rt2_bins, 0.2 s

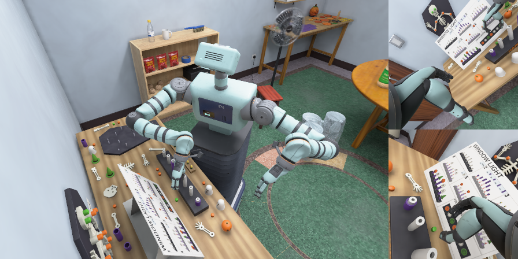R 480 -7 124, 1 1 -100, 100 6 1, 43, tips 12 11 104, 20 67 105, 6 67 105. L 420 350 251, 0 0 -100, -91 42 0, 81, tips 13 10 103, 18 -89 104, 3 -90 105. Base. Camera 967 347 957, -67 -37 -65, -47 88 -2

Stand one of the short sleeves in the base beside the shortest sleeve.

0 126 91 132 127 128 107 118 128 128 128 128 128 128 128 128 128 128 128 128 128 128 128 0 128 128 128 128 128 128 128 128 128 128 128 128
